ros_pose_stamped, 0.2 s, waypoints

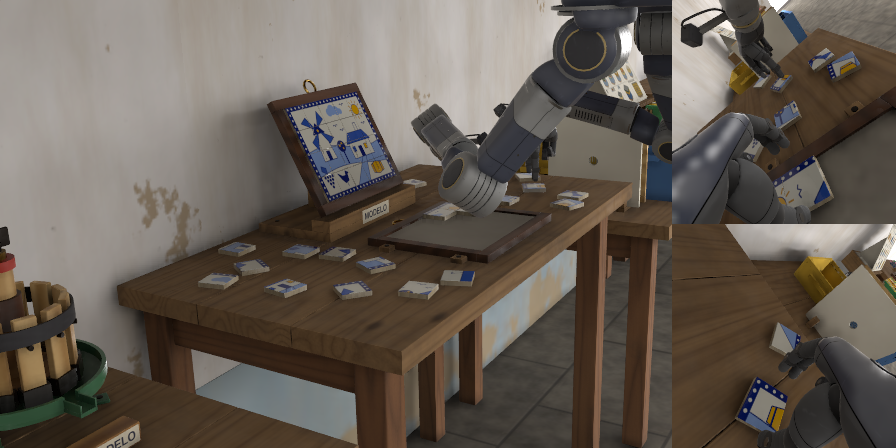R 434 -421 45, 1 -1 -100, 45 -89 1, 68, tips 15 5 124, 23 88 125, 6 89 125, -10 40 66, -21 39 60. L 455 -124 52, 0 -19 -98, 0 98 -19, 67, tips 15 -6 124, 23 -88 125, 7 -88 125, -10 -40 66, -22 -39 60. Base. Camera -366 1534 522, 56 -78 -27, -82 -57 -5
right_pose: {position: {x: 0.4341, y: -0.4212, z: 0.0455}, orientation: {x: 0.973, y: 0.231, z: 0.003, w: 0.003}}
right_gripper: {position: 0.0680}
right_thumb: {thumb_x: 0.0149, thumb_y: 0.0055, thumb_z: 0.1242}
right_index: {index_x: 0.0235, index_y: 0.0883, index_z: 0.1254}
right_middle: {middle_x: 0.0061, middle_y: 0.0886, middle_z: 0.1255}
right_ring: {ring_x: -0.0096, ring_y: 0.0399, ring_z: 0.0658}
right_little: {little_x: -0.0212, little_y: 0.0388, little_z: 0.0595}
left_pose: {position: {x: 0.4547, y: -0.1236, z: 0.0522}, orientation: {x: -0.002, y: -0.996, z: 0.095, w: 0.000}}
left_gripper: {position: 0.0673}
left_thumb: {thumb_x: 0.0152, thumb_y: -0.0060, thumb_z: 0.1243}
left_index: {index_x: 0.0233, index_y: -0.0884, index_z: 0.1253}
left_middle: {middle_x: 0.0068, middle_y: -0.0883, middle_z: 0.1249}
left_ring: {ring_x: -0.0099, ring_y: -0.0400, ring_z: 0.0658}
left_little: {little_x: -0.0217, little_y: -0.0393, little_z: 0.0598}
base: {forward: 0.0000, left: 0.0000, turn_left: 0.000}

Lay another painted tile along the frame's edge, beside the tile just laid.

right_pose: {position: {x: 0.4342, y: -0.4213, z: 0.0454}, orientation: {x: 0.973, y: 0.231, z: 0.003, w: 0.004}}
right_gripper: {position: 0.0683}
right_thumb: {thumb_x: 0.0147, thumb_y: 0.0052, thumb_z: 0.1241}
right_index: {index_x: 0.0234, index_y: 0.0884, index_z: 0.1254}
right_ring: {ring_x: -0.0097, ring_y: 0.0399, ring_z: 0.0660}
right_little: {little_x: -0.0207, little_y: 0.0389, little_z: 0.0587}
left_pose: {position: {x: 0.4559, y: -0.0956, z: 0.0637}, orientation: {x: -0.018, y: -0.998, z: 0.060, w: 0.000}}
left_gripper: {position: 0.0674}
left_thumb: {thumb_x: 0.0152, thumb_y: -0.0057, thumb_z: 0.1243}
left_index: {index_x: 0.0233, index_y: -0.0891, index_z: 0.1253}
left_middle: {middle_x: 0.0068, middle_y: -0.0884, middle_z: 0.1249}
left_ring: {ring_x: -0.0099, ring_y: -0.0405, ring_z: 0.0658}
left_little: {little_x: -0.0213, little_y: -0.0393, little_z: 0.0593}
